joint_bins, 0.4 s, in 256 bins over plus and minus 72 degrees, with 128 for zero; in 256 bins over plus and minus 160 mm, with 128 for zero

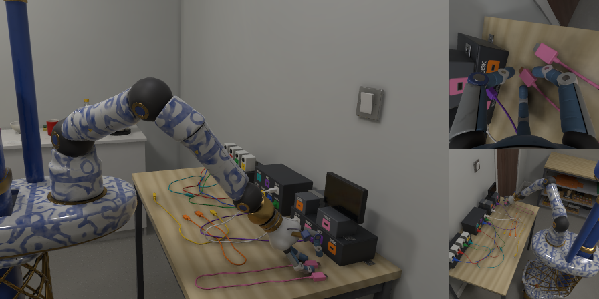R joints 62 60 30 92 -3 -7 144, 609 -380 21, 68 -20 -71, -68 19 -71, 36, tips 0 -27 146, 23 12 146, -23 11 146. Torso joints 513. Base. Camera 59 -1051 547, 38 88 -27, 92 -39 4

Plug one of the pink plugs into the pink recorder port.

128 128 127 128 129 127 128 59 128 131 128 124 126 128 131 126 128 128 128 128 128
